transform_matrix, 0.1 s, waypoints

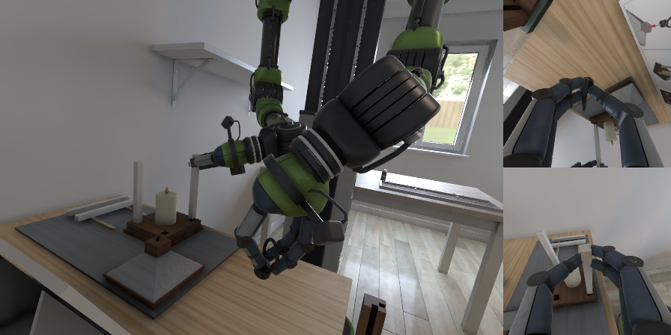R 432 -219 190, -11 -93 -35, -99 11 3, 7, tips 0 -14 144, 12 11 146, -12 11 146. L 621 58 129, -17 -23 -96, 69 -72 4, 5, tips 0 10 145, 12 -12 148, -12 -11 147. Base. Camera 907 157 314, -88 -42 -20, -45 89 11
right matrix: -0.007 -0.993 -0.114 0.432 -0.350 0.109 -0.930 -0.219 0.937 0.034 -0.348 0.190; gripper: 0.007; thumb: 0.000 -0.014 0.144; index: 0.012 0.011 0.146; middle: -0.012 0.011 0.146
left matrix: 0.699 0.694 -0.174 0.621 0.657 -0.718 -0.228 0.058 -0.283 0.045 -0.958 0.129; gripper: 0.005; thumb: 0.000 0.010 0.145; index: 0.012 -0.012 0.148; middle: -0.012 -0.011 0.147
base: 0.000 0.000 0.000

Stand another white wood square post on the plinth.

right matrix: -0.006 -0.993 -0.114 0.432 -0.351 0.109 -0.930 -0.219 0.936 0.035 -0.349 0.181; gripper: 0.000; thumb: 0.000 0.014 0.130; index: 0.012 -0.014 0.132; middle: -0.012 -0.013 0.133
left matrix: 0.698 0.694 -0.175 0.621 0.657 -0.719 -0.227 0.057 -0.283 0.044 -0.958 0.129; gripper: 0.000; thumb: 0.000 -0.020 0.126; index: 0.012 0.015 0.133; middle: -0.012 0.015 0.133
base: 0.000 -0.001 0.001
